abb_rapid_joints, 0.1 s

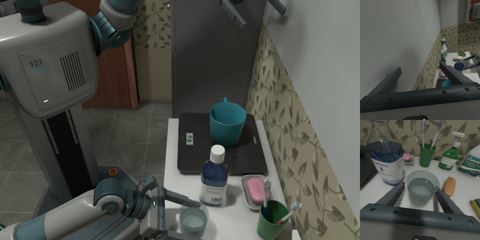R joints 46 23 -55 108 -142 56 16, 680 57 38, 55 64 -54, 76 -65 0, 101. L joints 151 6 103 123 94 98 -147, 488 518 431, 91 -28 -32, -34 -93 -17, 128. Torso joints 648. Camera 946 -274 786, -54 52 -66, 69 72 1
T_ROB_R: MoveAbsJ [45.8,23.3,-55.1,107.5,-141.9,56.2,16.5], vmax, fine, tool0;
T_ROB_R: g_MoveTo 100.9;
T_ROB_L: MoveAbsJ [151.0,5.6,102.8,123.5,94.4,97.9,-146.9], vmax, fine, tool0;
T_ROB_L: g_MoveTo 128.0;
Set_torso [647.7];

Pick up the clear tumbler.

T_ROB_R: MoveAbsJ [45.7,22.9,-55.2,106.7,-142.2,55.8,16.3], vmax, fine, tool0;
